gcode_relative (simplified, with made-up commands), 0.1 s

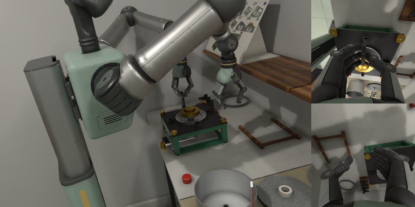R 522 -113 1022, 0 0 -100, -96 27 1, 51, tips 0 -35 145, 23 33 146, 0 34 147, -23 33 147. L 447 158 998, -11 -5 -99, 97 -21 -10, 4, tips 0 13 144, 23 -10 146, 0 -9 147, -23 -9 147. Base. Camera -45 -879 1448, 29 88 -38, 91 -38 -17

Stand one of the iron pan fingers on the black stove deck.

T1 G91 G1 X0.0 Y0.0 Z0.0 A0.0 B0.0 C0.0 S51.6
T2 G91 G1 X-0.1 Y-0.1 Z-1.9 A0.0 B0.0 C0.0 S0.0
